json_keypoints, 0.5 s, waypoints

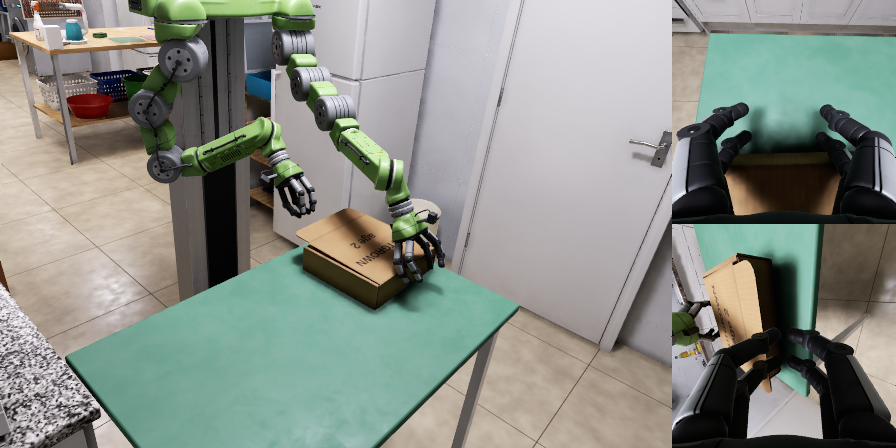R 411 -45 92, 70 0 -71, -71 1 -70, 5, tips 18 -11 147, 18 11 147, -18 10 147, -18 -10 146. L 803 -12 72, 57 0 -82, -1 -100 0, 79, tips 19 48 147, 18 -48 147, -18 -48 147, -18 48 147. Base. Camera 1304 -947 747, -57 67 -48, 73 68 7
{"right": {"points": [326.5, -44.0, 177.8, 419.8, -44.7, 101.3, 401.7, -44.5, 83.4], "thumb": [18.5, -10.8, 146.6], "index": [18.4, 10.6, 146.7], "middle": [-18.4, 10.5, 146.8], "ring": [-18.4, -10.4, 146.4]}, "left": {"points": [734.6, -11.9, 170.6, 803.0, -61.7, 72.0, 803.6, 37.8, 72.4], "thumb": [18.6, 47.8, 146.7], "index": [18.4, -47.6, 146.6], "middle": [-18.4, -47.6, 146.5], "ring": [-18.4, 48.2, 147.0]}, "base": [0.0, 0.0, 0.000]}

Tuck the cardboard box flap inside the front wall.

{"right": {"points": [326.4, -44.4, 178.1, 420.0, -44.4, 101.8, 401.7, -44.2, 83.8], "thumb": [18.5, -10.9, 146.6], "index": [18.4, 11.1, 147.0], "middle": [-18.4, 11.2, 146.9], "ring": [-18.4, -10.3, 146.4]}, "left": {"points": [729.6, -12.2, 170.2, 798.1, -62.3, 71.7, 798.6, 37.6, 72.0], "thumb": [18.6, 47.9, 146.7], "index": [18.4, -48.0, 146.6], "middle": [-18.4, -46.3, 147.3], "ring": [-18.4, 47.4, 147.5]}, "base": [-0.2, 0.0, 0.000]}
